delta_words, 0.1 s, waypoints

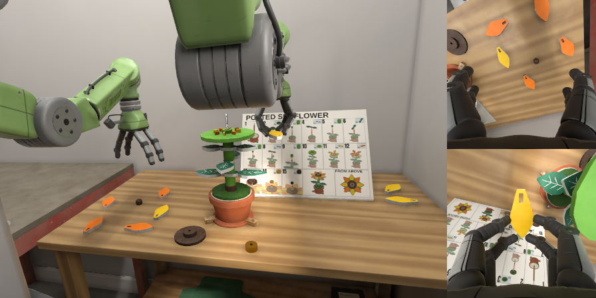R 139 160 774, 1 100 0, -100 1 -3, 34, tips 18 -24 147, 18 26 146, -18 14 144, -18 -15 144. L -282 224 800, 0 100 0, -81 0 59, 126, tips 19 85 140, 18 -85 140, -18 -85 140, -18 84 140. Base. Camera 402, -2 26 97, 100 7 0

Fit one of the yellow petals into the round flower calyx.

R left 72 up 67 away 28 cw 10 close 14t500508498i500488497m500499500r500500500 L right 1 tipaway 0t500500500i500500500m500500500r500500500 B500500500
